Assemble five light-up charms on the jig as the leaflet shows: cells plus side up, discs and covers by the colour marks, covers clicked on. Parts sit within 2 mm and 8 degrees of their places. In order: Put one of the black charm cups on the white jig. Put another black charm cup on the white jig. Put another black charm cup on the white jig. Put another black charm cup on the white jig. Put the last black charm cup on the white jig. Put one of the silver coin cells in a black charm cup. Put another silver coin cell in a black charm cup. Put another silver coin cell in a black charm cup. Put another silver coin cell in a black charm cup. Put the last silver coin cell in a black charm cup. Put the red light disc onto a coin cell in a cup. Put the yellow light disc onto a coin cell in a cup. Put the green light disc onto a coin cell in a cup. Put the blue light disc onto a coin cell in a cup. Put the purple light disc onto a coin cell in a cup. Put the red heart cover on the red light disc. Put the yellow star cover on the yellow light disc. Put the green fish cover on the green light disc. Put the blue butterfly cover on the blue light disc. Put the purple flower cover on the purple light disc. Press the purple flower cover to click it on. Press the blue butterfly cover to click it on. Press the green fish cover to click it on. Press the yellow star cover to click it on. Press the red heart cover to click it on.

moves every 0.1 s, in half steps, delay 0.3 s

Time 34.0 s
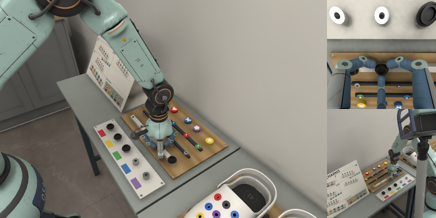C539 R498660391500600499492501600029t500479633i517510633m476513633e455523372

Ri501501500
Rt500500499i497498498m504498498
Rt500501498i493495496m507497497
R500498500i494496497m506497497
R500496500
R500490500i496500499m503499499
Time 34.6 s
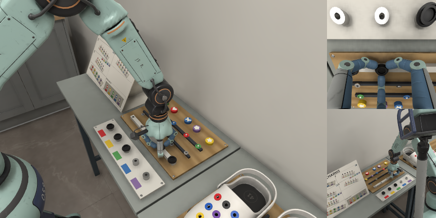C539 R498660391500600499492501600025t500481633i515508632m477513632e455523372

R500478500
R496468498m503498499
R491466493
R475474484
R453486469t500501499
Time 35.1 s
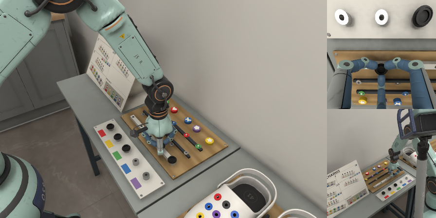C539 R498656391500600499492501600023t500482632i514507632m478512632e454521371

R437496460
R432500457
R447502467
R468502479
R485500491
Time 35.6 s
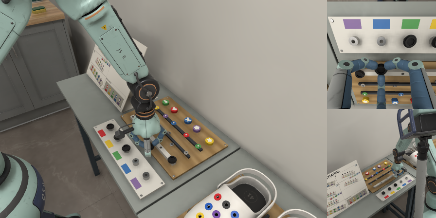C539 R487651384501600500492500600023t500482632i514507632m478512632e448513368

hold
hold
R500502500
hold
R498502498
R494502495
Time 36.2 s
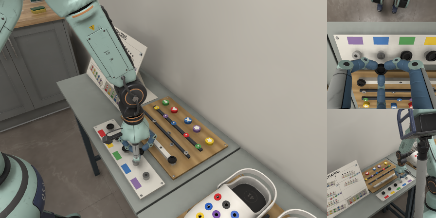C539 R481651380500600499492501600023t500482632i514507632m478512632e445510366

R487508491
R483514488
R485520489
R491524493
R496524498
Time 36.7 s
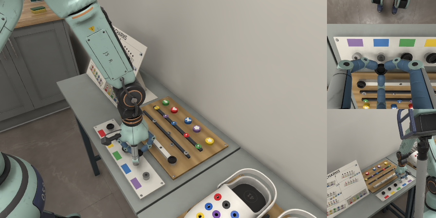C539 R479652379500600499492501600023t500482632i514507632m478512632e445510365

R498520500
R502514500
R500508500
R500504500502500500500
R500502500
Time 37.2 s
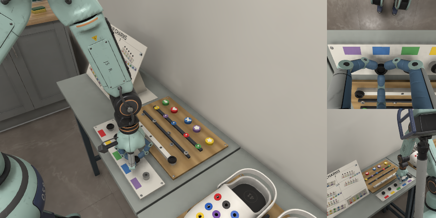C539 R477658377500600499492501600023t500482632i514507632m478512632e448514366

hold
Rm503498499
hold
Ri498500499m502499499
Rt500501500i500499500m501500500
Rt500498500i502501500m498501500
Rt500495500i504502500m496502500
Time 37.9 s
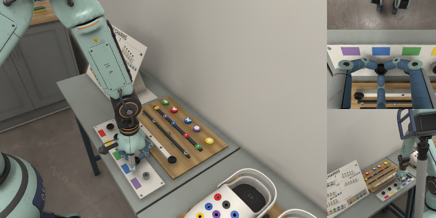C539 R477659377500600500492500600023t500482632i514507632m478512632e449514366

Rt500488500i513508500m491506506
Rt500490501
Ri508506501m497502501
Rm503499496
R500498500t500499500
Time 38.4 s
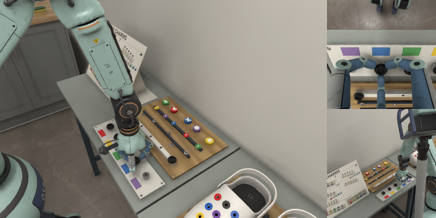C539 R477659377500600500492500600033t500476632i519509632m474514633e449514366

R500496500
R500488500
R500476500
R502470500
R510468501
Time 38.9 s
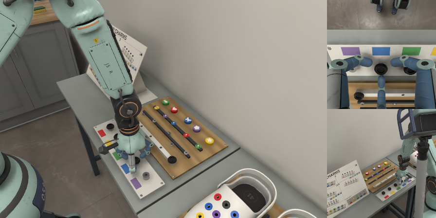C539 R477659377500600500492500600045t500470633i526515633m473515632e449514366

R528474499
R554484499
R576496499
R593504499
R593506499
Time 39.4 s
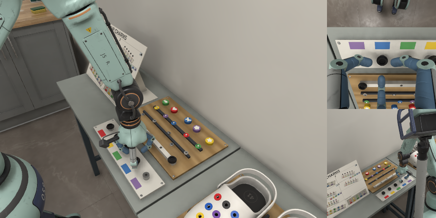C539 R480652377500600500492500600045t500469633i526515633m473515632e445510364

R586506500
R562504500
R538504500
R516502500
hold
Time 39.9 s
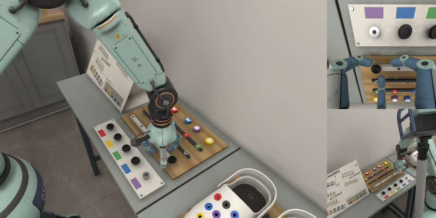C539 R502652377500600500492500600045t500469633i526515633m473515632e454518363

hold
hold
R500504500
R500508500
R500516500
R500524500
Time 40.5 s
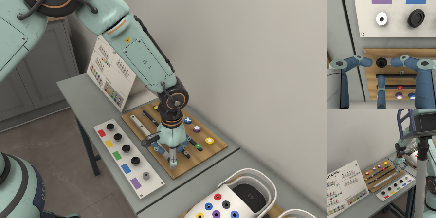C539 R508652377500600500492500600045t500469633i526515633m473515632e456520363

R500526500
R500524500
R500516500
R500508500
R500504500
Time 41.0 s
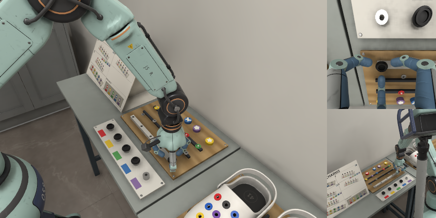C539 R508657377500600500492500600045t500469633i526515633m473515632e459523364

hold
hold
hold
Rt500503500i495497500m504498500
hold
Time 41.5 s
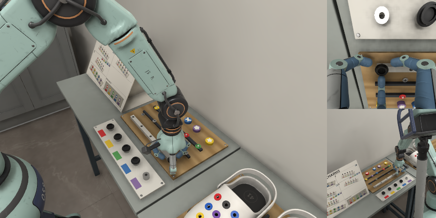C539 R508660377500600500492500600045t500469633i526515633m473515632e460525364

Rm504498500
Rt500506500i495497500m504498500
Rt500505500i495497500m504497500
Rt500504500m499500500
Rt500503500i495497500
Rt500503500i495497500
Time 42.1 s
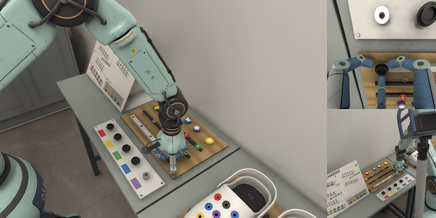C539 R508660377500600500492500600033t500475633i520512633m478513633e460525364

Rt500504500i498499500
Rt500504500i500500499
Rt500504500
Rt500499499i497498498m502499499
Rt500500498i494497497m505497498
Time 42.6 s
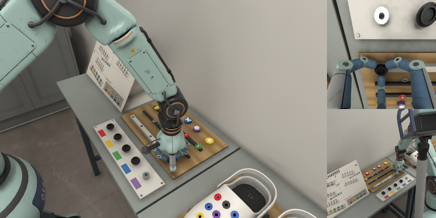C539 R508660377500600500492500600028t500480633i516509634m476514633e460525364

Rt500501498i493497497m506497497
R500498500i494497497
R500496500m504498498
R500490500i495499498
R500476500
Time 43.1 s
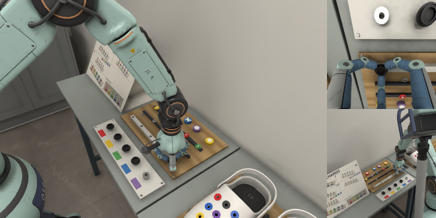C539 R508660377500600500492500600025t500481631i515508632m477513632e460525364

R496468498m503499499
R491468493i496499498
R475474484
R455484470
R437494460
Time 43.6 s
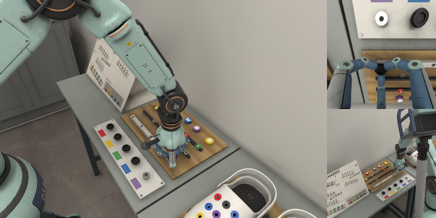C539 R507654377500600500492500600023t500482632i514507632m478512631e457522363

R432500457
R445502465
R468502479
R485502491
R494500495498498502500
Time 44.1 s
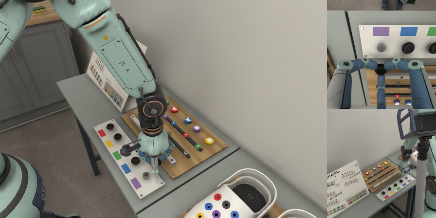C539 R493651368501600500492500600023t500482632i514507632m478512631e451513359

hold
R502500500500500500500
hold
hold
R494502497
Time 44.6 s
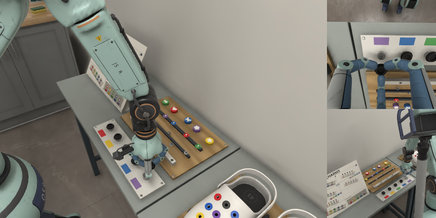C539 R490652366500600500492500600023t500482632i514507632m478512631e449512358

R490506495
R485512491
R481518488
R487522491
R494524495
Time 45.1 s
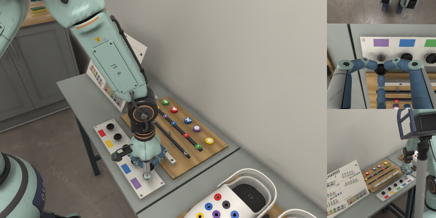C539 R488653364500600500492500600023t500482632i514507632m478512631e450512357

R498522500
R500516500m502499500
R500510500
hold
R500502500
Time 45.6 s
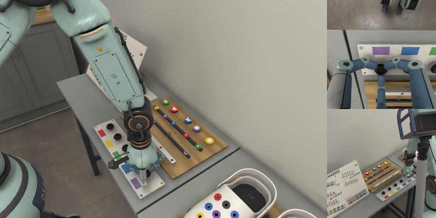C539 R486658363500600500492500600023t500482632i514507632m478512631e453515358

hold
hold
Ri498500499m501499499
Rt500501500i499500500m501500500
Rt500498500i502501500m498501500
Rt500495500i504502500m496502500
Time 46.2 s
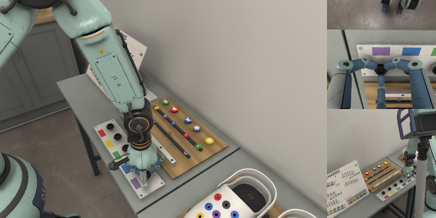C539 R486659363500600500492500600023t500482632i514507632m478512632e453516358

Rt500489501i512507500m492505504
Rt500491501m494504504
Ri507505501m499501500
Rm504499498
hold
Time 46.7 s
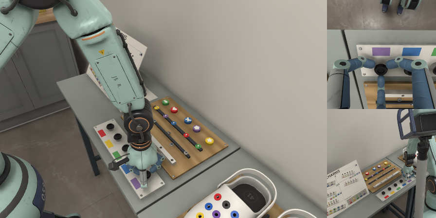C539 R486659363500600500492500600038t500474632i520511632m472515634e454516358

hold
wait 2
R500498500
R500496500
R500488500
R500478500
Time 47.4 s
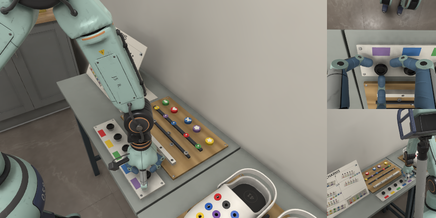C539 R486659363500600500492500600042t500471633i525514633m475515633e454516358

R504470502
R507466507500502500500
R525474516500506500500
R548484529500510500500
R566494542500512500500
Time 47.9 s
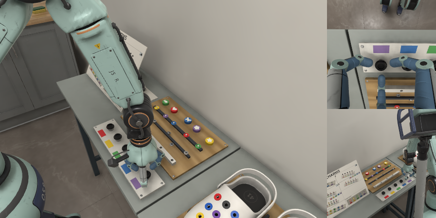C539 R487655363500600500492500600042t500471633i525514633m475515633e451513357

R582498552500516500500
R589500557500518500500
R589502557500518500500
R585502554500518498500
R574500547500516498500
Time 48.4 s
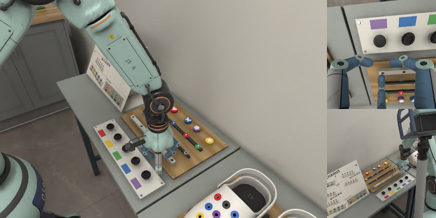C539 R501651373500600500502500600042t500471633i525514633m475515633e453516361

R557500535500510498500
R532500521500506498500
R513500509
hold
R500500500502500500500
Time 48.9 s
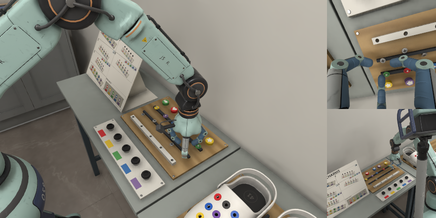C539 R521651386500600499517501599042t500471633i525514633m475515633e461528367

hold
hold
R500506500t500506500i496498500m504497500
R500512500
R500524500t500505500i496498500m504497500
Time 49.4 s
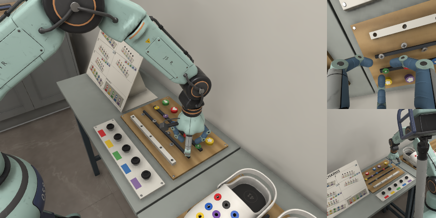C539 R523651387500600500518500598042t500471633i525514633m475515633e462529367

R500532500t500503500i496498500m504498500
R500536500t500502500
R500534500t500500499i497498499m503499499
R500522500t500501500i499499500m501499500
R500510500t500501499i497498498m503498498
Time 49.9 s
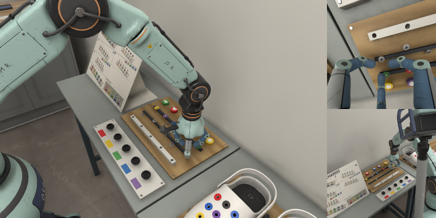C539 R523656387500600500518500598031t500477633i520512633m479512633e464532368

R500504500t500499500i500500501m500500501
Rt500501501m500500501
hold
hold
Rt500505501i496498501m505497500
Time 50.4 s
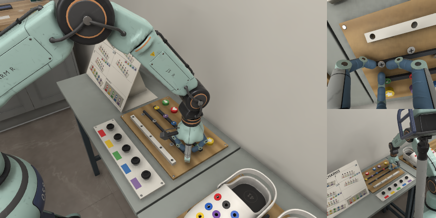C539 R523661387500600500518500598025t500478632i517510632m482510633e465535368

Rt500505500i496498500
R500504500i496498500m505497499
Rt500504500i496497500m505497499
Rt500499500i500500501m505497500
Ri501500500
Rm504498500
